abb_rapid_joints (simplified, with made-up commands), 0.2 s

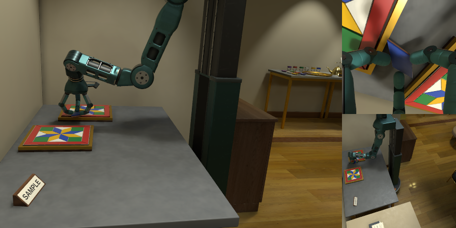R joints 11 13 94 -40 -99 -105, 439 -141 43, 1 0 -100, 10 100 0, 32, tips 0 -23 136, 23 13 136, -20 12 136. Torso joints 722. Base. Camera 420 1167 419, -28 -92 -27, -96 27 7
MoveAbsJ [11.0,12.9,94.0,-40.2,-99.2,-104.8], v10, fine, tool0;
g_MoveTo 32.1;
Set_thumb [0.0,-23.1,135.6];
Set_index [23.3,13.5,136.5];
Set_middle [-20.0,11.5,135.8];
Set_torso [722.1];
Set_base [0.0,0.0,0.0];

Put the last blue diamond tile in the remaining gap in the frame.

MoveAbsJ [18.7,17.9,86.3,-41.0,-102.1,-97.9], v300, fine, tool0;
g_MoveTo 17.5;
Set_thumb [0.0,-21.0,134.6];
Set_index [12.3,6.5,128.8];
Set_middle [-13.0,12.5,132.8];
